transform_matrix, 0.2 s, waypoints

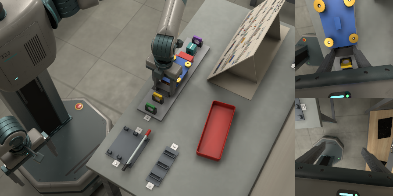R 437 -221 1024, 0 0 -100, 0 -100 0, 128. L 490 327 921, 0 0 -100, 98 19 0, 59. Base. Camera 1054 -260 2198, -39 34 -86, 72 69 -5
right matrix: 1.000 -0.001 -0.003 0.437 -0.001 -1.000 -0.001 -0.221 -0.003 0.001 -1.000 1.024; gripper: 0.128
left matrix: -0.194 0.981 -0.005 0.490 0.981 0.194 0.000 0.327 0.001 -0.005 -1.000 0.921; gripper: 0.059
base: 0.000 0.000 0.000

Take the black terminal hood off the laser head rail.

left matrix: -0.193 0.981 -0.003 0.490 0.981 0.193 0.000 0.327 0.001 -0.002 -1.000 0.926; gripper: 0.050
